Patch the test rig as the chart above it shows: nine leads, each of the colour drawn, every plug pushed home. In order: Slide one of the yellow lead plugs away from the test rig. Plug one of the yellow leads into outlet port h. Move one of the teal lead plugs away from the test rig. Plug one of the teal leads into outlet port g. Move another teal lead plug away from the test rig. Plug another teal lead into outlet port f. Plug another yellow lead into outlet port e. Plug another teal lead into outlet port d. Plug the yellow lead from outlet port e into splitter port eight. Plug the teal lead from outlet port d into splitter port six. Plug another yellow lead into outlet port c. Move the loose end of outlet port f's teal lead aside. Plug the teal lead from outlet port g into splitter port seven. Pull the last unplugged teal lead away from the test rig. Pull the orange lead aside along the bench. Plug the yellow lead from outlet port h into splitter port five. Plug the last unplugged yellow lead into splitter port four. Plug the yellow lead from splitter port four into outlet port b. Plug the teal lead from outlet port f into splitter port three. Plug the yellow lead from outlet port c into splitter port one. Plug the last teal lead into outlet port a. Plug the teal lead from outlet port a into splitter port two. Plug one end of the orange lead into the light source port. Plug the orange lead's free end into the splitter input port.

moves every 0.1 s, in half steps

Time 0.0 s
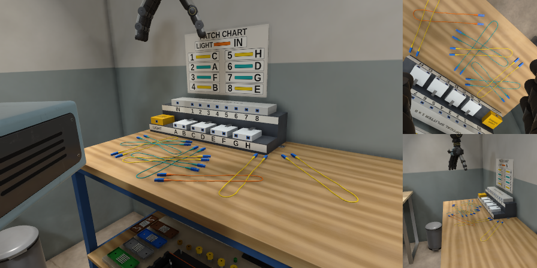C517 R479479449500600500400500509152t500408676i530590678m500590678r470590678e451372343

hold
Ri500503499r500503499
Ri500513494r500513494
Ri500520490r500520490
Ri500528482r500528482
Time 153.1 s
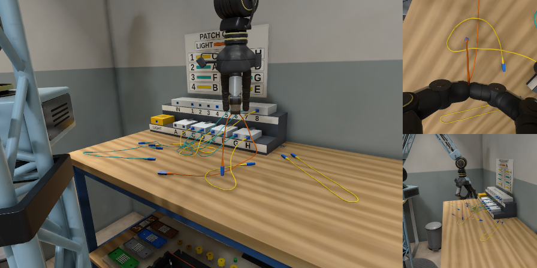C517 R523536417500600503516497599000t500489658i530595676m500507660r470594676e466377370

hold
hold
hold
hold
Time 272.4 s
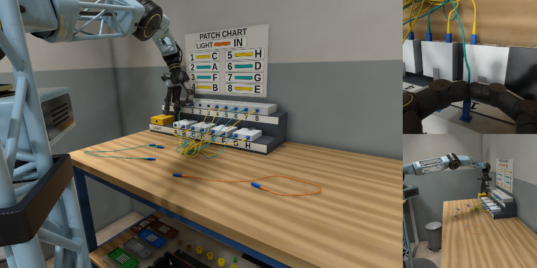C517 R480551545524591466430541558000t500488659i530604671m500507661r470604672e452468456

R501504504481500477500
R501504502484500480500
R500502498489500485500e423602518
hold
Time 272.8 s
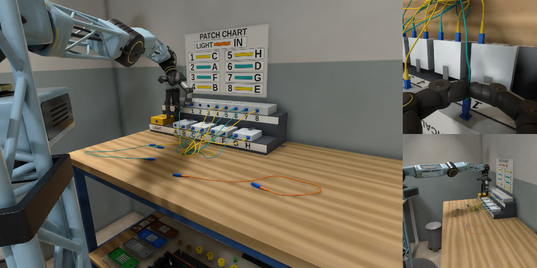C517 R480551546535584458435554553000t500487659i530604671m500508661r470603672e435487462

hold
R502502492
hold
hold
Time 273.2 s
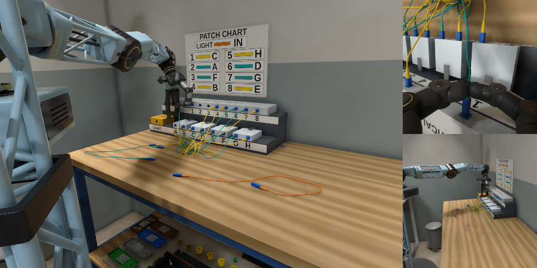C517 R480551546536583458435555553000t500487659i530604671m500508661r470603672e433490462

R503504495500504502500t500506496i500503499m500491495r500503498e528464495
R502502492503504505500t500512493i500503498m500483490r500504497e563422487
R501496486504504507500t500518488i500501500m500474481r500502499e568416484
R499496489505504512500t500520486i500495503m500471477r500497502e542448488
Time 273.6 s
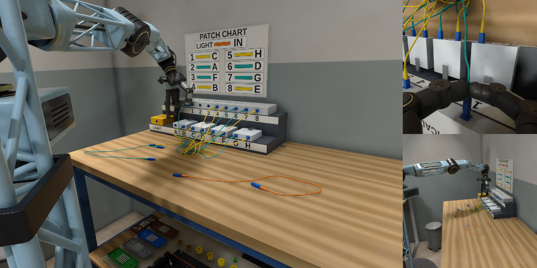C517 R481551545535585460434552554000t500488659i530606670m500508662r470606671e443476459

R495498495505504512500i500492504r500493504
R499496496508502510500i500494503r500494503
R500500494508502510500i500495502m500470476r500496502
R496498491513502515500t500518487i500495502r500496502
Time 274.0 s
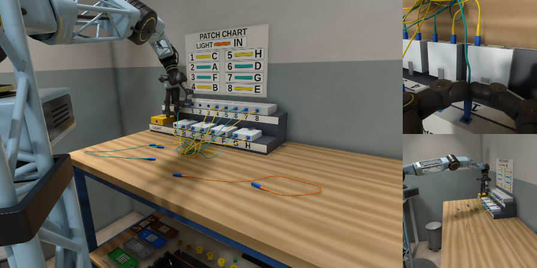C517 R480551544528589464431545557000t500489659i530600674m500508662r470599674e450468457

R491498487517500523500
R496494484525500531500
R499494487530500536500r500497501
R502494492534500539500
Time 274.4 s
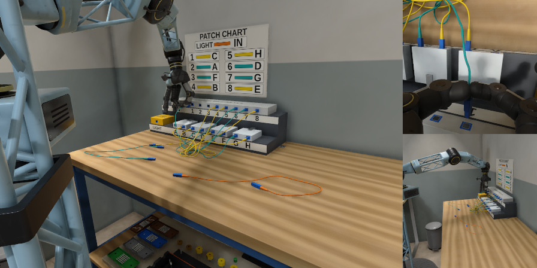C517 R479551542511597478425523562000t500489659i530595676m500508662r470596676e466454446

R503496495533500541500
R503496495533500543500
R503496495533500543500
R503498495533502541500e604518423
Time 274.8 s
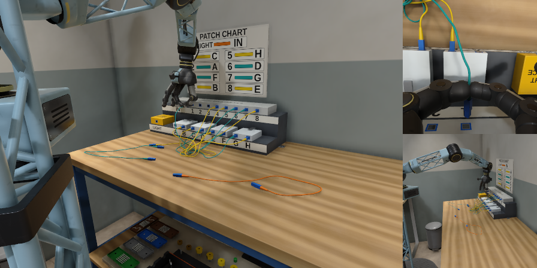C517 R478551542484599500423488563000t500489659i530595676m500508662r470594676e486449432

R503498497533502541500
R505500497533504541500
R503502497533506541500
R502502499534508539500
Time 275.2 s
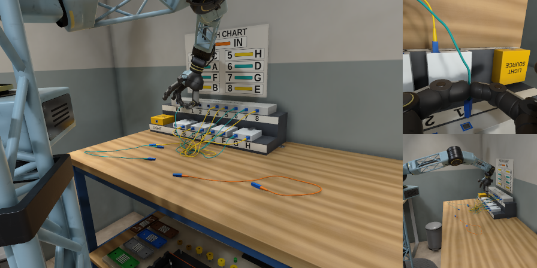C517 R478551542459589521433455558000t500489659i530595676m500508662r470594676e504456417

R500502498535508540500
R500502498535510540500
R502504499535510540500
R504502501536508538500
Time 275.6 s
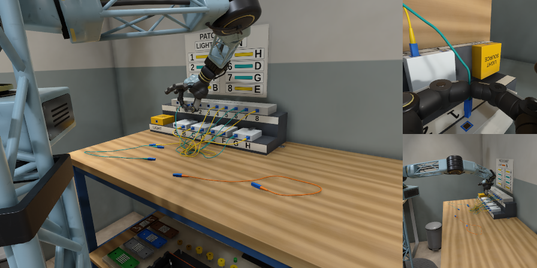C517 R478551542440568543452427548000t500489659i530595676m500508662r470594676e518473401

R503504503535508533500
R503504503528506528500
R501502502520504519500
R501502502512502511500
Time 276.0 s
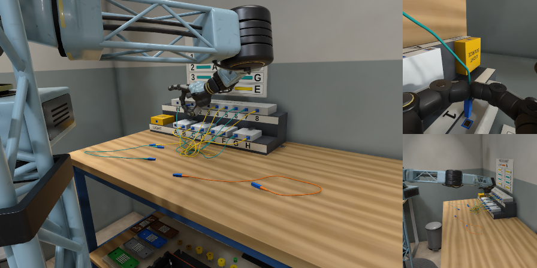C517 R478552543431546556468412534000t500489659i530595676m500508662r470594676e523493392

hold
R498500500
hold
hold
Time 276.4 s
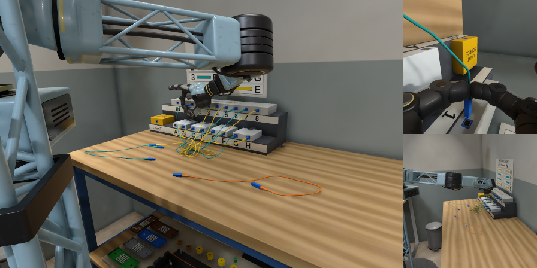C517 R478552543431544557470410532000t500489659i530595676m500508662r470594676e523496391

R503500503
R509498506497500497500
R510498509
R508498510
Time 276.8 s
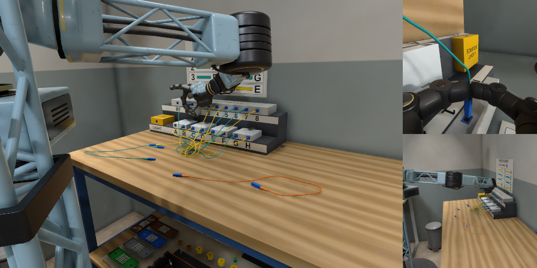C517 R480551544431545557469411534000t500489659i530595676m500508662r470594676e523495392

R506502510
R506500508
R507500506
R509500506500502498500e499506506
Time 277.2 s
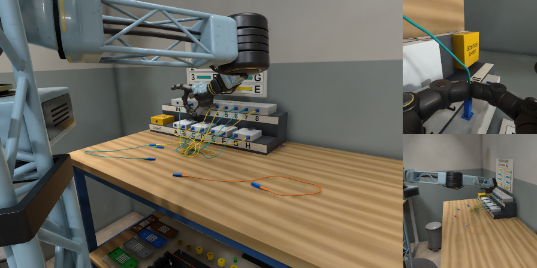C517 R481552546431545557469411534000t500489659i530595676m500508662r470594676e522495394

R507500506
hold
hold
hold
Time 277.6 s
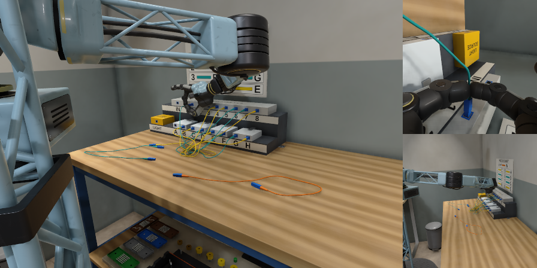C517 R481552546432546557468411534000t500489659i530595676m500508662r470594676e522495394

R505498503495500497500m500471478
R505498503490498491500t500516489i500499501m500474480
R503496505483496484500t500515490m500475482
R503498505477496478500t500514490m500477483
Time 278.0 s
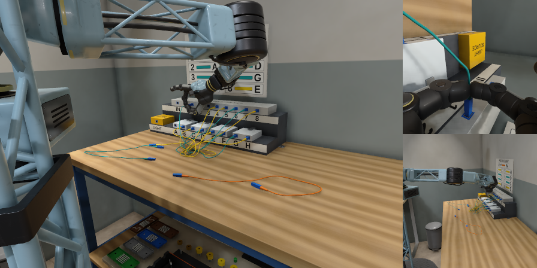C517 R481552546435555552461417540000t500489659i530595676m500508662r470594676e521489397

R503494505473494475500t500514491m500477484
R503496505474492473500t500513491m500478485
R503496503474492471500m500479485
R505496503474492471500
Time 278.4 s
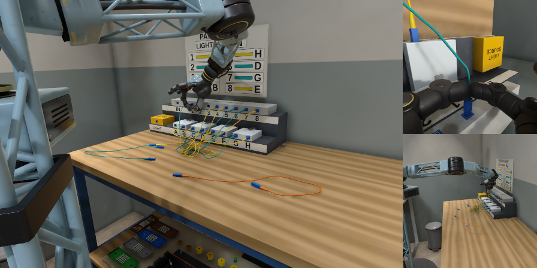C517 R482551546444574537446433551000t500488659i530594677m500508662r470594676e514472408

R505496505476494473500t500513491m500479486
R503498505479494476500
R505496503485496484500m500480486
hold
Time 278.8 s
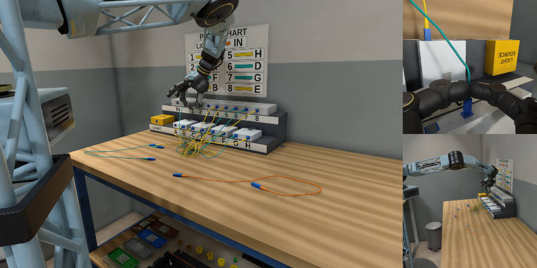C517 R482551546453585525436448556000t500488659i530594677m500508662r470594676e506463417

hold
hold
hold
R503500503494498490500
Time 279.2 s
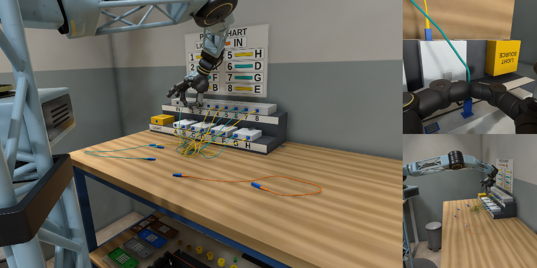C517 R482551546453585525436448556000t500488659i530594677m500508662r470594676e505463417

R503498503488496483500
R503498505481496477500
R503500505480494474500
R503498505478494472500
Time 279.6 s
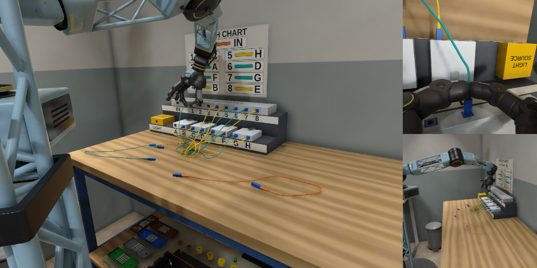C517 R482551546466593512427466559000t500488659i530594677m500508662r470594676e497458425

R501498504478496472500e441488553
R500498506476498471500
R501500504477498469500
R501498504479498470500
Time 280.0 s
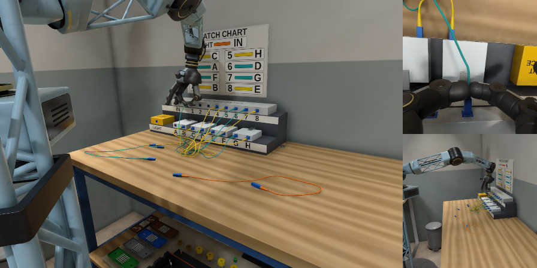C517 R482551546485599497421490561000t500488660i530594677m500508662r470594676e485456435

R501498504482498473500
R503500505488498483500
R503500503
hold
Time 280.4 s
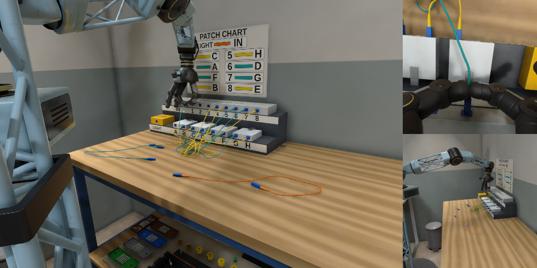C517 R482551546494599490420502561000t500488660i530594677m500508662r470594676e476456441

hold
hold
R497500495t500515489i500501499m500477484r500501500
R491498487t500519486m500471478
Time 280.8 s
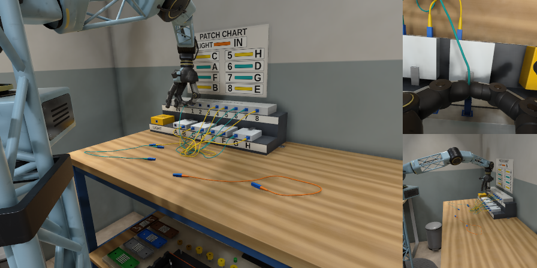C517 R482551546495599490421502561000t500488660i530594676m500508662r470595676e477455441

R487498478m500470477
R488498472t500520485r500499500
R503496470501502502500m500470476
R519494466
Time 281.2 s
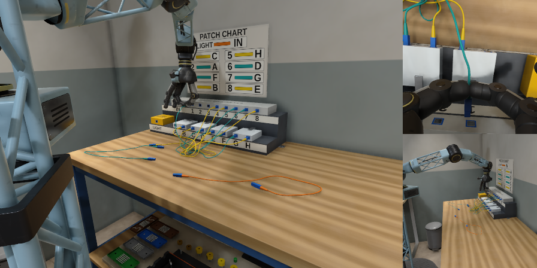C517 R481550540494599490421501561000t500488660i530595676m500508662r470594676e480450437

R532492461503502505500
R537490460505502505500
R541494459504502507500
R543496461504502507500e546490454
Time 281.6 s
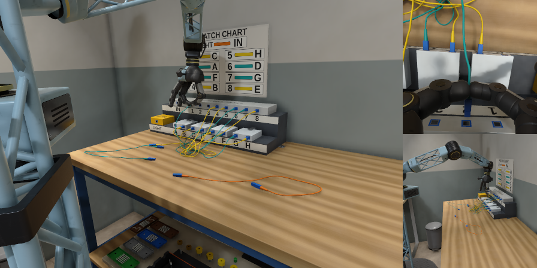C517 R489549532491599494422497562000t500488660i530595676m500508662r470594676e488444428

R544502464502502507500e544498457
R543506469503502505500e538502464
R536508478503502505500e527504476
R524508487e516506485
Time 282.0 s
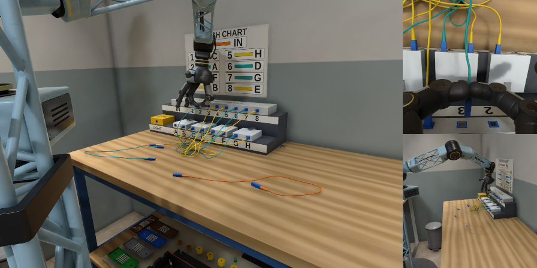C517 R497550526487599496423492563000t500488660i530595676m500508662r470594676e496444421

R512504495
hold
hold
R505500503497500495500
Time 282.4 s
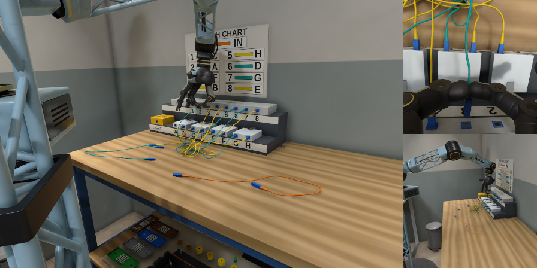C517 R498550526487599496423493563000t500488660i530595676m500508662r470594676e496444420

R508502508496500493500
R507502512
R508502510499500498500
R512498509
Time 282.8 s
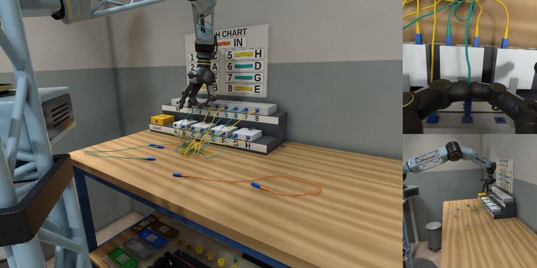C517 R500551528490599494423496563000t500488660i530595676m500508662r470594676e494446423

R510500511
R507500512
R508500510
R506500508
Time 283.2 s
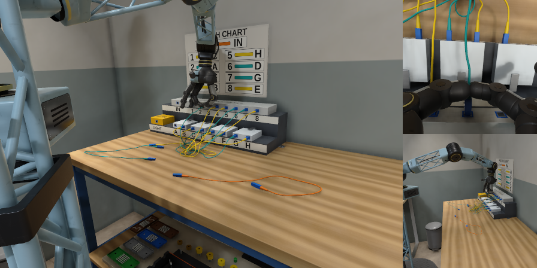C517 R501551530490599494422496563000t500488660i530595676m500508662r470594676e493448425

hold
hold
hold
R505500505
R506500508
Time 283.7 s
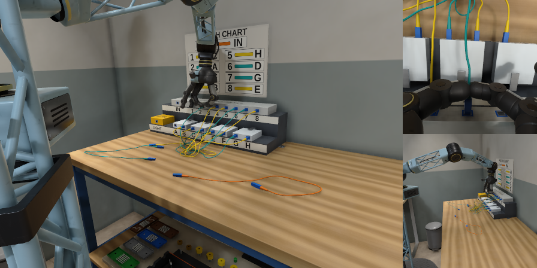C517 R502551530490599494422496563000t500488660i530595676m500508662r470594676e493448425

R510500509500498500500
R512500511500496500500
R513500515500494498500
R513500515500494498500
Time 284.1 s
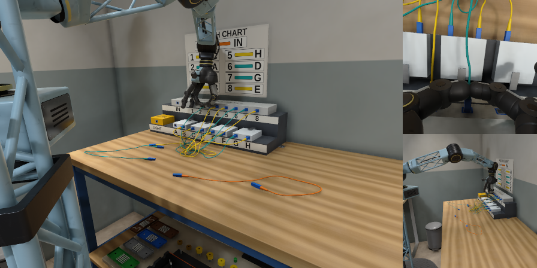C517 R503551531491599493420497560000t500488660i530595676m500508662r470594677e492450426

R511500513
R509500513500500500500
hold
hold
R504500507t500515490m500476483
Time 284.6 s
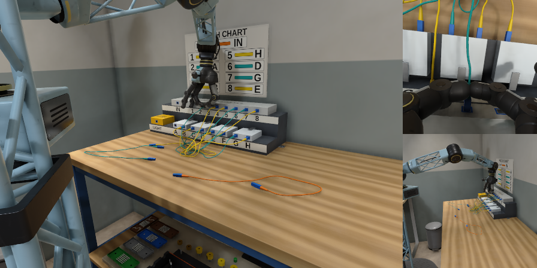C517 R503551531491599493419496559000t500488660i530595676m500508662r470594677e492450427

R501500502t500505497m500491495
R500500500t500499500m500500501r500501500
R498496500m500501500r500501500
R497482495r500500499
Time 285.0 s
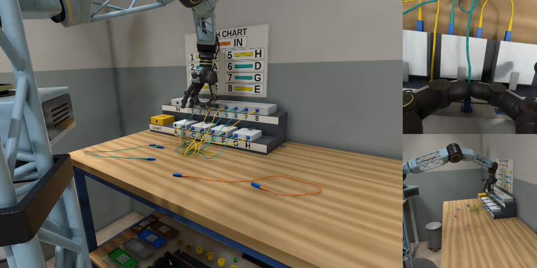C517 R502551531491599494419496559000t500487660i530595676m500508663r470594677e493449426

R492466492500498500500t500499500r500499500
R484462488500492500500t500497499m500503499
R477474486500482500500t500495499i500514493m500506499r500516492
R465496485500466498500t500493498i500517491m500508498r500520489e505486489
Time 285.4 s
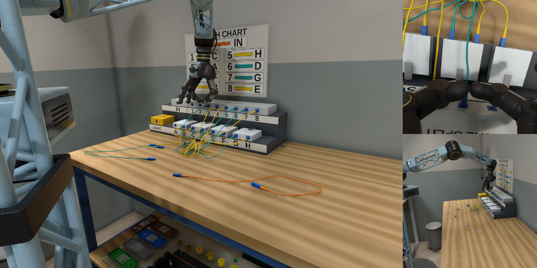C517 R500544529492599494416496554003t500485659i530598675m500511662r470596675e492443424

R450512479500448498500t500493499i500520488m500508499
R434524473502432499500t500496499i500516489m500505499r500517488
R425526469504420499500i500513490r500513490
R421526468504416499500r500509493e508486485
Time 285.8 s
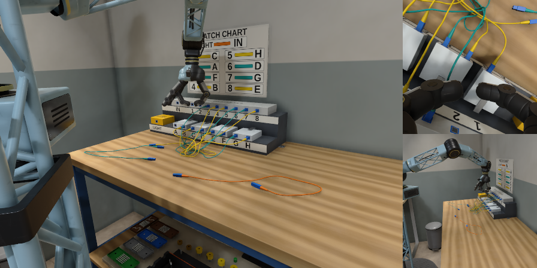C517 R488549524496600492401497511016t500479658i530620661m500518660r470619661e493440421

R419526468504416499500i500504496r500505496e510492486
R419528468504416499500i500502498r500503498e509496488
R421528468504416501500e509500488
R421528468505416503500e511504490
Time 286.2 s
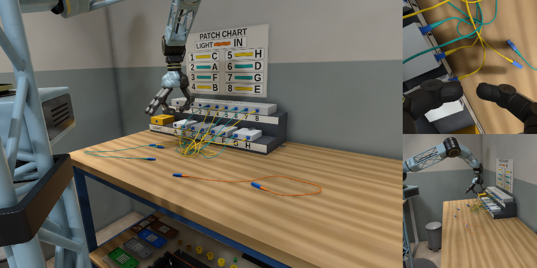C517 R471554518501600495412499452016t500479658i530624657m500518660r470625657e495439419

R424532467503416503500e512510493
R421536468503416503500e511516497
R423542469503420503500e513524499
R433552473503428505500
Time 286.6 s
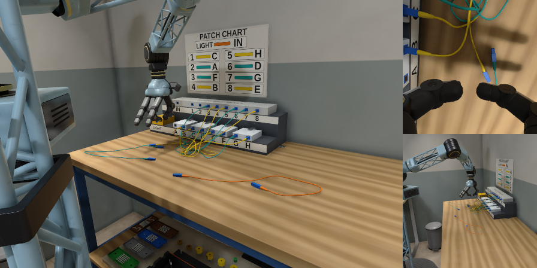C517 R456562511502600498455499411016t500479658i530624657m500518660r470625657e497442418

R446556476503440505500
R465552485501462502500
R480540491500480502500
R491522496500492502500
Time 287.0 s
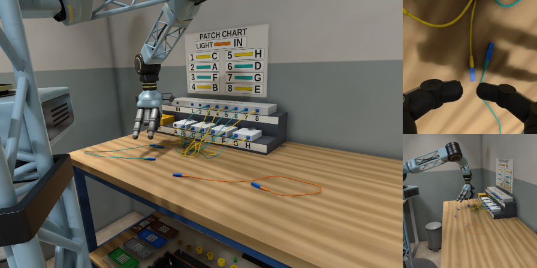C517 R447572508500600499485499401016t500479658i530624657m500518660r470625657e498448420

hold
hold
hold
R508512500494498500500t500502500m500499500
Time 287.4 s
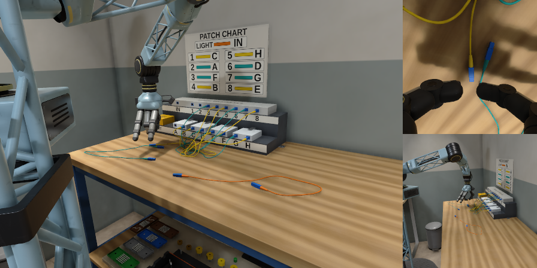C517 R447573508500600499486499401016t500479658i530624657m500518660r470625657e498448420

R519524499487496501500t500502499i500499501m500497498r500499501e503536511
R526538496481496503500t500501500i500501500m500499500r500500499
R528542495479496503500t500502499i500499501m500497498r500499500
R524544496483496502500t500501501i500500499m500500501r500501499
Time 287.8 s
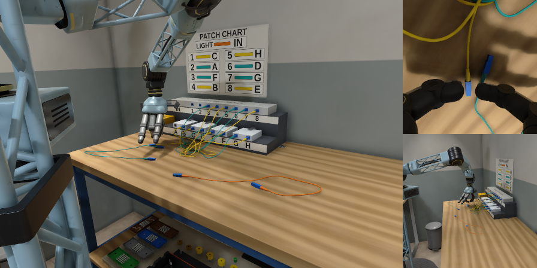C517 R452580506498599488489487401013t500480658i530625657m500517660r470622660e498457424

R513540499490496500500t500501500m500499500
R506532500t500504500i500503497m500496501
R502522500498500500500t500505500
R500512498m500495500
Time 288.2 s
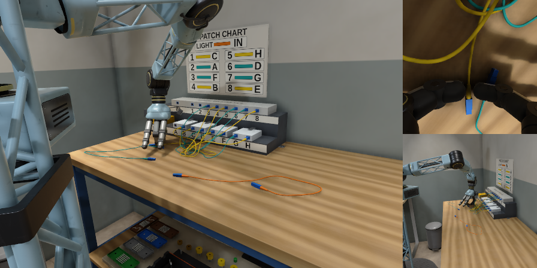C517 R454586506498598482490482402007t500483658i530620661m500514660r470623659e497463427

Rt500504500m500495500r500502498
Rt500503500m500495500
Rt500503500m500496500
Rt500504500m500497500
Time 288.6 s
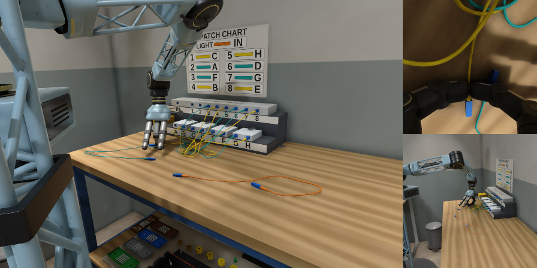C517 R454587506498598482490482402000t500487658i530621660m500509660r470622659e497463427

Rt500502499i500504497m500495498r500502498
Rt500508494i500501499m500485490r500499501
Rt500513490i500496503m500476482r500496504
Rt500516488i500492506m500474479r500492506
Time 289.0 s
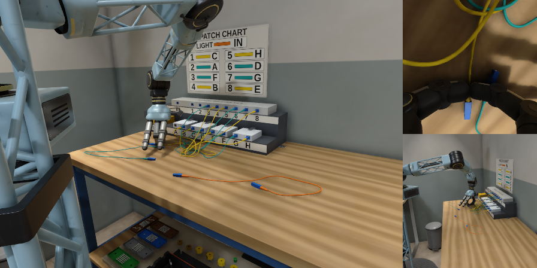C517 R454587506498598482490482402000t500488658i530621660m500508660r470620661e497463427

Rt500517489i500492506m500473480r500491507
Ri500492506r500492506
R498496501i500492505r500492505
R494484500t500517488i500492505m500472479r500494504e500494498
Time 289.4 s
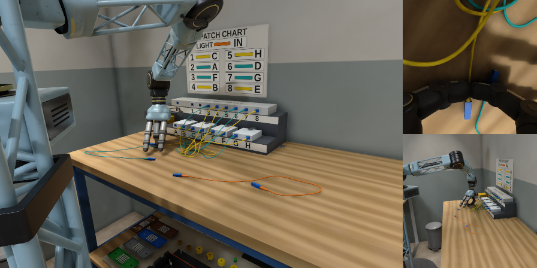C517 R454587506498598482490482402000t500488658i530611667m500508660r470610669e497463427

R487470501502500499500i500492505r500495503e501484494
R475466500503498497500i500492505r500494503
R461472501503498495500i500492505r500495503
R450480504503498495500i500493503r500496502
